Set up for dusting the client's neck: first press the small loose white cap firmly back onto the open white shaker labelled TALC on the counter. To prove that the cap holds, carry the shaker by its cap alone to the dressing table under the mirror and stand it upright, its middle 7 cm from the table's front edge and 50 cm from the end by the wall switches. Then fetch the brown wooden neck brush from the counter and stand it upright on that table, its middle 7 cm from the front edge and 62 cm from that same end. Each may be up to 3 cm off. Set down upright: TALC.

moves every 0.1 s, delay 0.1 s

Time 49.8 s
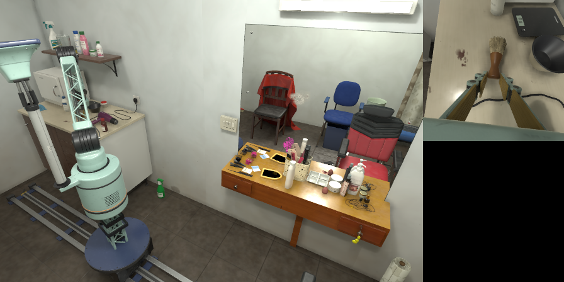C531 R187759793465586537571499570038e250597693

hold
R500500500
R500500500500500500521
hold
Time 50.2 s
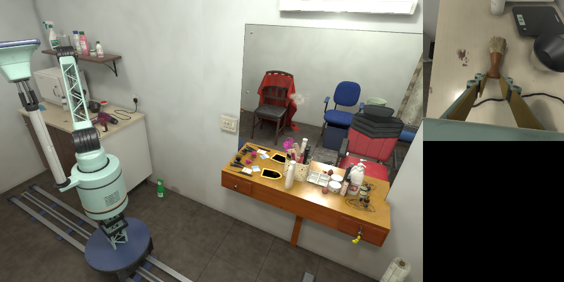C531 R186759793466587536572499570038e250597693

hold
hold
hold
hold
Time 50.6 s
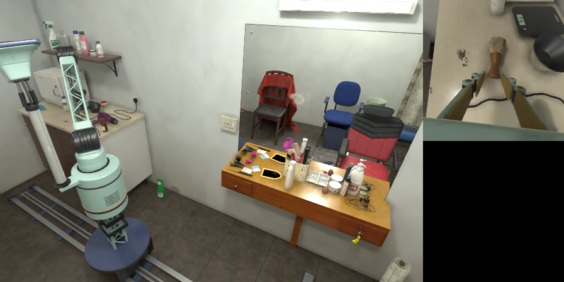C531 R186759793466587536572499570060e250597692

hold
R497499500498500499500
R497499501497500498500
R497499503496500496500
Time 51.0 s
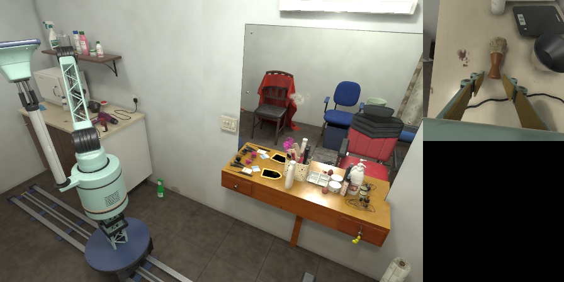C531 R186759793466587535572500570059e249597693

R498499504494500494500
R497499504493500493500
R496500505492500492500
R495499506490500490500
